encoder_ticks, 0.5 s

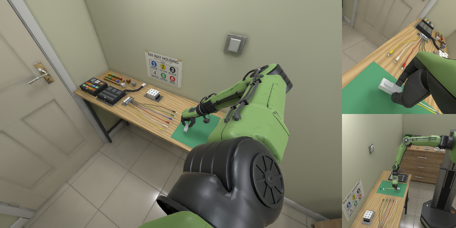R joints -54 85 81 17 76, 314 -545 859, 0 1 -100, 98 20 0, 5, tips 15 33 124, 16 62 125, 7 44 63, -10 42 56. Torso joints 781. Head -55 48. Camera 95 -65 1535, 38 -55 -74, -82 -57 0
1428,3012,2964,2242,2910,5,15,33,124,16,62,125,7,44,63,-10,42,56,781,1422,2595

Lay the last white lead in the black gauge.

1430,3003,2969,2231,2901,0,16,44,121,17,52,122,7,45,63,-10,43,55,826,1422,2595
